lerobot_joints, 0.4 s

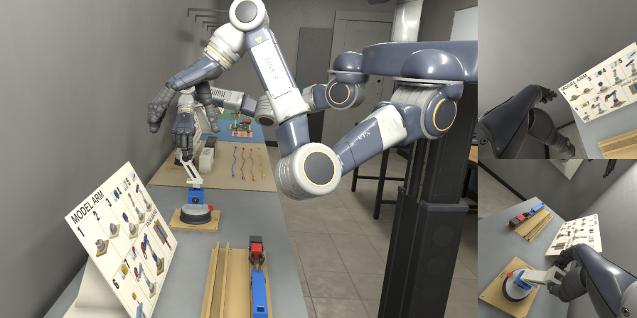R joints 42 74 -53 38 88 -102 -90, 566 -349 1050, -2 0 -100, 9 100 0, 26, tips 15 25 124, 24 66 125, 6 66 125, -10 42 56, -22 42 51. L joints 21 73 -28 90 32 -116 23, 560 194 1244, 0 0 -100, -100 0 0, 96, tips 15 12 123, 21 -106 124, 4 -106 125, -13 -107 122, -28 -104 102. Torso joints 677. Base. Camera 537 949 1378, -11 -96 -25, -99 10 5
{"right_j1.pos": 42.3, "right_j2.pos": 74.1, "right_j3.pos": -52.7, "right_j4.pos": 38.4, "right_j5.pos": 87.9, "right_j6.pos": -102.0, "right_j7.pos": -90.3, "right_grip.pos": 27, "right_thumb_x.pos": 15.2, "right_thumb_y.pos": 24.9, "right_thumb_z.pos": 124.3, "right_index_x.pos": 24.2, "right_index_y.pos": 66.1, "right_index_z.pos": 125.2, "right_middle_x.pos": 6.4, "right_middle_y.pos": 66.0, "right_middle_z.pos": 125.4, "right_ring_x.pos": -9.8, "right_ring_y.pos": 42.2, "right_ring_z.pos": 56.1, "right_little_x.pos": -21.9, "right_little_y.pos": 41.5, "right_little_z.pos": 50.6, "left_j1.pos": 21.2, "left_j2.pos": 73.1, "left_j3.pos": -28.1, "left_j4.pos": 90.5, "left_j5.pos": 31.8, "left_j6.pos": -115.7, "left_j7.pos": 22.7, "left_grip.pos": 100, "left_thumb_x.pos": 15.0, "left_thumb_y.pos": 12.0, "left_thumb_z.pos": 123.1, "left_index_x.pos": 21.1, "left_index_y.pos": -105.7, "left_index_z.pos": 124.2, "left_middle_x.pos": 4.0, "left_middle_y.pos": -106.2, "left_middle_z.pos": 125.3, "left_ring_x.pos": -12.5, "left_ring_y.pos": -106.9, "left_ring_z.pos": 121.5, "left_little_x.pos": -28.1, "left_little_y.pos": -104.4, "left_little_z.pos": 102.2, "t1.pos": 676.7, "forward.pos": 0.0, "left.pos": 0.0, "turn_left.pos": 0.0}

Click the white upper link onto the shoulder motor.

{"right_j1.pos": 42.2, "right_j2.pos": 73.6, "right_j3.pos": -52.8, "right_j4.pos": 38.0, "right_j5.pos": 87.6, "right_j6.pos": -101.6, "right_j7.pos": -90.8, "right_grip.pos": 12, "right_thumb_x.pos": 17.4, "right_thumb_y.pos": 52.9, "right_thumb_z.pos": 115.2, "right_index_x.pos": 21.7, "right_index_y.pos": 53.3, "right_index_z.pos": 121.2, "right_middle_x.pos": 5.6, "right_middle_y.pos": 50.9, "right_middle_z.pos": 119.4, "right_ring_x.pos": -9.8, "right_ring_y.pos": 42.4, "right_ring_z.pos": 55.9, "right_little_x.pos": -21.5, "right_little_y.pos": 41.6, "right_little_z.pos": 50.5, "left_j1.pos": 21.2, "left_j2.pos": 73.1, "left_j3.pos": -28.1, "left_j4.pos": 90.5, "left_j5.pos": 31.8, "left_j6.pos": -115.7, "left_j7.pos": 22.7, "left_grip.pos": 100, "left_thumb_x.pos": 15.0, "left_thumb_y.pos": 12.0, "left_thumb_z.pos": 123.1, "left_index_x.pos": 21.1, "left_index_y.pos": -105.7, "left_index_z.pos": 124.2, "left_middle_x.pos": 4.0, "left_middle_y.pos": -106.2, "left_middle_z.pos": 125.3, "left_ring_x.pos": -12.5, "left_ring_y.pos": -106.9, "left_ring_z.pos": 121.5, "left_little_x.pos": -28.1, "left_little_y.pos": -104.4, "left_little_z.pos": 102.2, "t1.pos": 676.7, "forward.pos": 0.0, "left.pos": 0.0, "turn_left.pos": 0.0}
